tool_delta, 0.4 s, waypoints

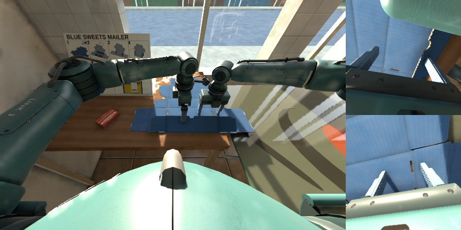R 172 405 377, 0 100 3, 100 0 0, 79. L 45 378 371, 1 100 1, 0 1 -100, 110. Base. Head 0 49. Camera 420, 0 75 66, 100 0 0

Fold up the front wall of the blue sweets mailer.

R497501519500498499501 L499494520506499499500 B500500500
